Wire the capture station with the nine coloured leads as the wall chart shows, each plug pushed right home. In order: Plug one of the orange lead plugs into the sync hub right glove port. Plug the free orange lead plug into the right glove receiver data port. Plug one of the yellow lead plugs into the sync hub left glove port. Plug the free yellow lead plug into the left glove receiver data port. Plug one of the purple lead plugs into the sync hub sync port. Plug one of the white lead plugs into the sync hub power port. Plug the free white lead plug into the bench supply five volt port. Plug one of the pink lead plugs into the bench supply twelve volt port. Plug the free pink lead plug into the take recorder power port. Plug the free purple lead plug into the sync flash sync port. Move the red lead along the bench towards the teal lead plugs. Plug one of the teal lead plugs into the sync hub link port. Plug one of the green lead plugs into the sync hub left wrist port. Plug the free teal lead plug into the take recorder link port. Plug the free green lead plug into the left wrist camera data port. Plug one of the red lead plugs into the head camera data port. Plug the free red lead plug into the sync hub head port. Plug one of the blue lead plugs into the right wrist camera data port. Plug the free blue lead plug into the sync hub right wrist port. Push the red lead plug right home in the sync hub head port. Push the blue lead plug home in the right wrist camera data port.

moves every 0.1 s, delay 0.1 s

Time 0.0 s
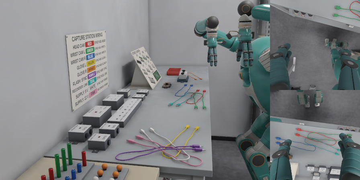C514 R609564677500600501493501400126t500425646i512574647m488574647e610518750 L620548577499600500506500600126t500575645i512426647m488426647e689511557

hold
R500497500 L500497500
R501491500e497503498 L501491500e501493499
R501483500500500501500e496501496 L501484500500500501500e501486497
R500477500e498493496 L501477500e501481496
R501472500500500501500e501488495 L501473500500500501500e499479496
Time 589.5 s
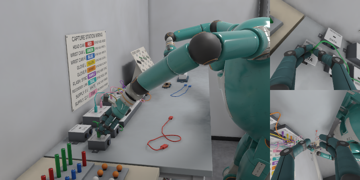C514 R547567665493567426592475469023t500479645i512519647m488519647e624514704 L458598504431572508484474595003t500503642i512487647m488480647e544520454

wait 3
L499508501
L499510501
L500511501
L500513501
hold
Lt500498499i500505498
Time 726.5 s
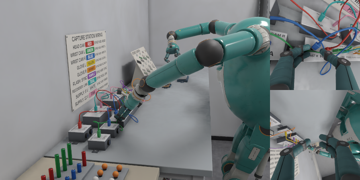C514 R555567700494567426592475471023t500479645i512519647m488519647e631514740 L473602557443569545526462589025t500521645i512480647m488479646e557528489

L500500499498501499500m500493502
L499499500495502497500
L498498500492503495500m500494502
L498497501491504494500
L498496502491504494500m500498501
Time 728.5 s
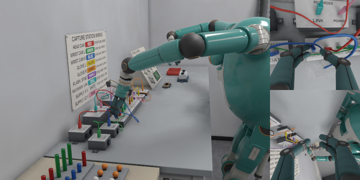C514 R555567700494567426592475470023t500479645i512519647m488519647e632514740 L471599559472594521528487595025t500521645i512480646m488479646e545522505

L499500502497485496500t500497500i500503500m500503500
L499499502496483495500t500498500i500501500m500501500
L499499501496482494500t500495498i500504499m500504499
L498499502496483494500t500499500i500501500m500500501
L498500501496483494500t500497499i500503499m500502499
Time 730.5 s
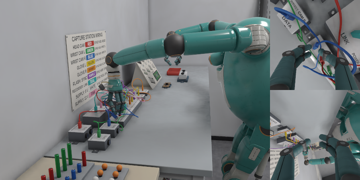C514 R555567700494567426592475470023t500479645i512519647m488519647e632514740 L469600560501599488438510577017t500518645i512484647m488483647e534525538

hold
hold
hold
hold
L498501500500499498500
L495501499499497497500
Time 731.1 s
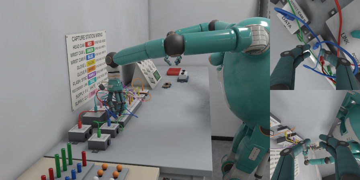C514 R555567700494567426592475470023t500479645i512519647m488519647e632514740 L469600560502599488437511577024t500521645i512480647m488480647e534525539

L493501500498497497500
L494500500499497497500e504513542
L497500501499498498500e507514543
L500500500499499499500e508512536
L502503499499499499500e504508519
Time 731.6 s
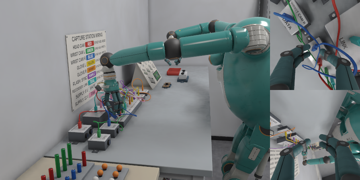C514 R555567700494567426592475471023t500479645i512519647m488519647e632514740 L467600560507599486435515574024t500521645i512480647m488480647e536532559

Le501502504
hold
hold
hold
hold
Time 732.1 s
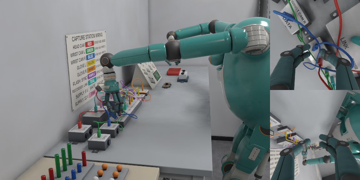C514 R555567700494567426592475470023t500479645i512519647m488519647e632514740 L467600560508599486434516573024t500521645i512480647m488480647e536532560

hold
L501500499500499500500e499499496
Le499499495
hold
hold
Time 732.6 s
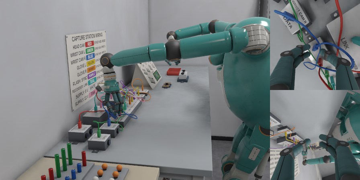C514 R555567700494567426592475471023t500479645i512519647m488519647e632514740 L467600559508599486433516573024t500521645i512480647m488480647e536532559

hold
L499501500i500501500m500501500e496496488
L498502500501500501500t500497499i500503499m500504499e494493476
L498503499501500502500t500498500i500502500m500501500e496495476
L498501500501500503500t500497499i500503499m500503499e498496482
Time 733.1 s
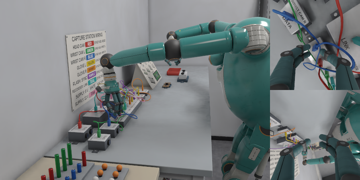C514 R555567700494567426592475470023t500479645i512519647m488519647e632514740 L467601559506599486433514573021t500520645i512481646m488482647e535530551

L499502500501500503500t500500501i500500501m500499500
L499503500501500502500i500499500
Li500499500
hold
hold
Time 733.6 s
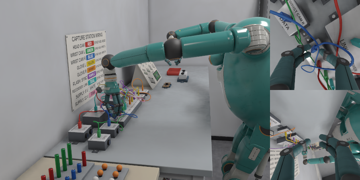C514 R555567700494567426592475471023t500479645i512519647m488519647e632514740 L466602559503599487433512573021t500520646i512481646m488482646e534529547

hold
hold
hold
L500500499
hold
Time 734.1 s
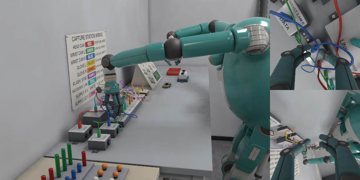C514 R555567700494567426592475470023t500479645i512519647m488519647e632514740 L466602559503599487433512573021t500520646i512481646m488481646e534529547

hold
hold
L499501500t500494500i500505500m500505500
L499501499
Lt500494500m500505500
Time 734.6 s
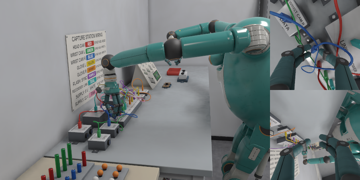C514 R555567700494567426592475470023t500479645i512519647m488519647e632514740 L466602559503599487433512573014t500516646i512484646m488484647e534530548

Lt500494500i500505500m500505500
Lt500494499i500505500m500505500
Lt500498499i500501500m500501500
Lt500494497i500504498m500504498
Lt500490496i500507497m500507497
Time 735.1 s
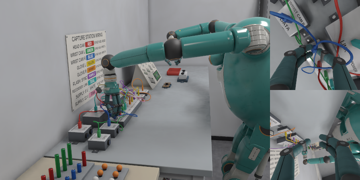C514 R555567700494567426592475470023t500479645i512519647m488519647e632514740 L466602559504599487433512573009t500513646i512486647m488487647e534530547

Lt500487495i500509497m500509497
hold
hold
hold
hold
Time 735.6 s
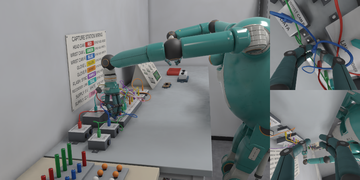C514 R555567700494567426592475470023t500479645i512519647m488519647e632514740 L466602559504599487433512573007t500511646i512487647m488487647e534530547

Lm500497500
hold
Lt500490496m500497500
L499501500t500492496i500508497m500497499
Lm500497500
Lt500493497m500497500
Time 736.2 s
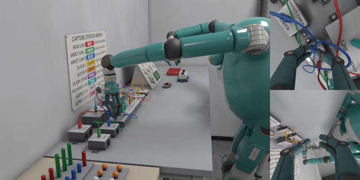C514 R555567700494567426592475470023t500479645i512519647m488519647e632514740 L466602559503599487433512573008t500508645i512485648m488482647e535530548

hold
Lm500502500
hold
Lm500503500
Lm500505500
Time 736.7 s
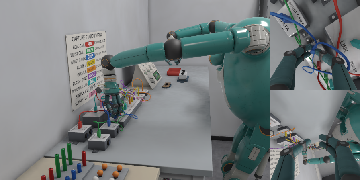C514 R555567700494567426592475470023t500479645i512519647m488519647e632514740 L466602559503599487433512573008t500508645i512485647m488480647e535530548

hold
Lm500506499
L500499500m500506498
L501498500m500505498
L500497499
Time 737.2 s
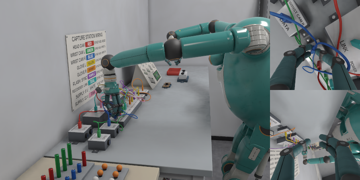C514 R555567700494567426592475470023t500479645i512519647m488519647e632514740 L466602559504599487433512573007t500508645i512486647m488482648e534529547

L500496499
L501496500m500498500
L500497500m500495501
L500498500m500494501
Lm500494502
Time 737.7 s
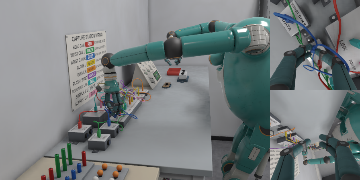C514 R555567700494567426592475470023t500479645i512519647m488519647e632514740 L466600559503599487433512573007t500508645i512486647m488481647e534528546

Li500507497m500499500
Lm500502499
Lm500504499
L500500500499499501500m500504499
L501500500498497503500i500507498m500505500
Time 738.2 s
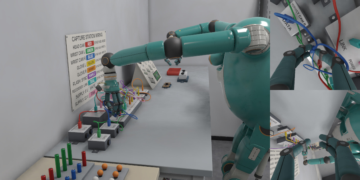C514 R555567700494567426592475470023t500479645i512519647m488519647e632514740 L466600559503599487433512573008t500508645i512486647m488479647e534528545

L501499500497495505500
L502499500496493507500m500505499
L502499501495492509500m500506498
L502499502494491509500m500506498
L502499501494491508500
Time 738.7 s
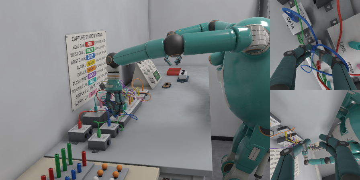C514 R555567700494567426592475470023t500479645i512519647m488519647e632514740 L466599559493597479423508564006t500508645i512485647m488484647e534523538

L502499501494491509500
L502499501494491509500
L502499502495491508500
L502500502495491508500
L502500501494491509500m500497500
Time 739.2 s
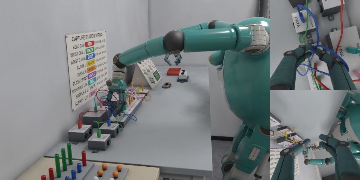C514 R555567700494567426592475470023t500479645i512519647m488519647e632514740 L467599560483592466413502549006t500508645i512485647m488484647e534521539

L502500502494491509500m500495501
L501500502494491509500m500494501
L501501503494491509500
L502501502494491509500m500498501
L502501502494492508500m500502500
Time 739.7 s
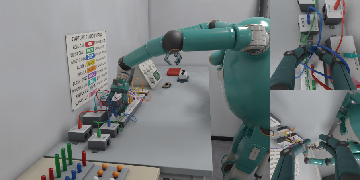C514 R555567700494567426592475470023t500479645i512519647m488519647e632514740 L468599560476584451406492533009t500508645i512485647m488478648e534522545

L501501502494492508500m500505499
L501501503494491509500m500507498
L501501502494491509500m500507498
L502502502495491508500m500507498
L501502502495492508500m500507498
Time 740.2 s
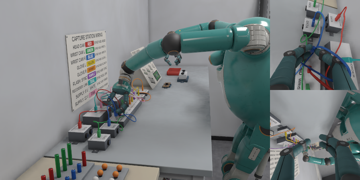C514 R555567700494567426592475470023t500479645i512519647m488519647e632514740 L468599561473573437404480519007t500508645i512485647m488481647e535525554

L501501502496494506500
L500501502497497504500
L500500500
hold
L500499500500499500500
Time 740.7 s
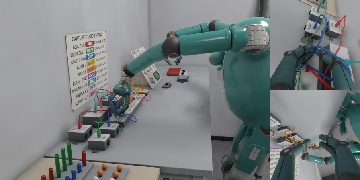C514 R555567700494567426592475470023t500479645i512519647m488519647e632514740 L469600562472567431404473513007t500508645i512485647m488483647e535528558

hold
hold
L500500500501498499500
L499499500503496498500
L499499500504495497500
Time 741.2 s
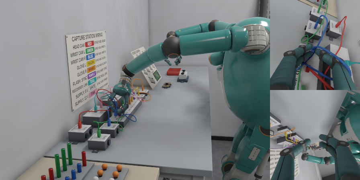C514 R555567700494567426592475470023t500479645i512519647m488519647e632514740 L469599562475568431404474509007t500508645i512486647m488483647e535529559

L500499500504493496500
L499498500504492496500
L499498500504493496500
L499499500503494496500
L498499500503494497500
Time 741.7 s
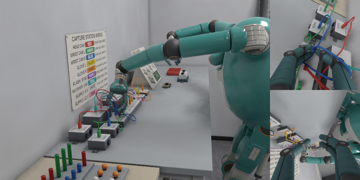C514 R555567700494567426592475470023t500479645i512519647m488519647e632514740 L469599562488575435402481495007t500508645i512486647m488483647e538533566

L500498500502495498500e515517530
L501499500501498499500e511511521
L501500499e504504508
Le500501501
hold
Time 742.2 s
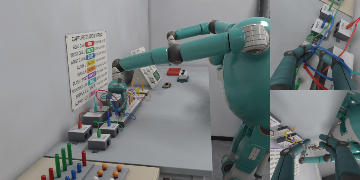C514 R555567700494567426592475471023t500479645i512519647m488519647e632514740 L469598561494577436402484489007t500508645i512486647m488483647e542538575

hold
hold
Lm500496500
Lm500493502
L500500500m500492502
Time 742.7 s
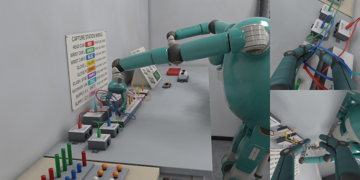C514 R555567700494567426592475471023t500479645i512519647m488519647e632514740 L469598561494577436402484489008t500508645i512486647m488479648e542538575

Lm500492502
Lm500492501
Lm500492501
Lm500492501
Lm500492501
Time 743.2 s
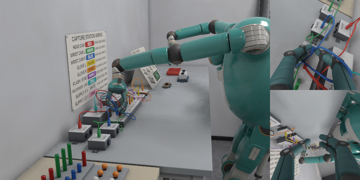C514 R555567700494567426592475470023t500479645i512519647m488519647e632514740 L469598561494577436402483489014t500508645i512486647m488469649e542538575

Lm500492500
Lm500492500
Lm500492500
Lm500492500
Lm500492500
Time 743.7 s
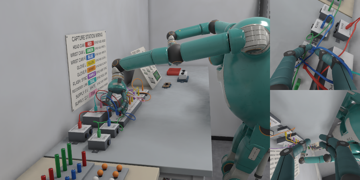C514 R555567700494567426592475470023t500479645i512519647m488519647e632514740 L469598561494577436402483489019t500507645i512486647m488457650e542538575

Lm500492500
Lm500492499
Lm500492499
Lm500492499
Lm500492499
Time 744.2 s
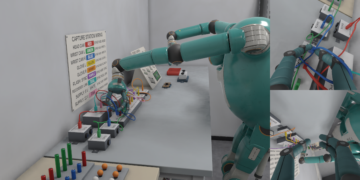C514 R555567700494567426592475470023t500479645i512519647m488519647e632514740 L469598561494577436402483489025t500507644i512486647m488444649e542538575

Lm500493499
Lm500495499
Lm500497499
hold
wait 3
Lm500496500
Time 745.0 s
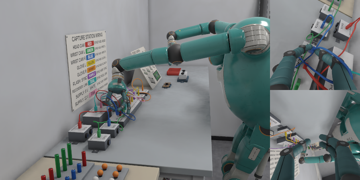C514 R555567700494567426592475470023t500479645i512519647m488519647e632514740 L469598561494577436402483489028t500507644i512486647m488438648e542538575

Lm500492498
Lm500492498
Lm500492498
Lm500492497
Lm500492497
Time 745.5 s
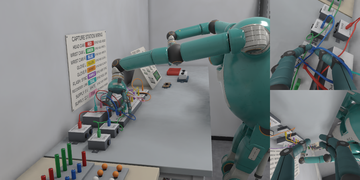C514 R555567700494567426592475470023t500479645i512519647m488519647e632514740 L469598561494577436402483489034t500507644i512485647m488428646e542538575

Lm500492497
Lm500492497
Lm500492496
Lm500493496
Lm500493496
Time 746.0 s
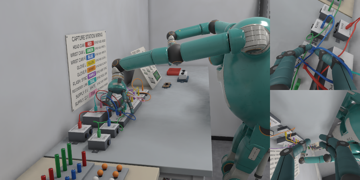C514 R555567700494567426592475470023t500479645i512519647m488519647e632514740 L469598561494577436402483489040t500507644i512485647m488416641e542538575

Lm500494497
L500500500500499500500
L500500500500498501500m500496498e496497494
L500500500500497503500m500496498e494495490
L500501499501496504500m500496498e495495490
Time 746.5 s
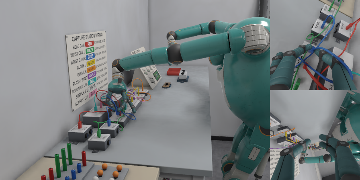C514 R555567700494567426592475470023t500479645i512519647m488519647e632514740 L469598561494577436402482488044t500507645i512485647m488408637e540537572

L500500499501495505500m500496497e496496492
L500502499500495505500m500496497
L500502499500495505500
L499500500501495505500
L499500499501495505500m500499499
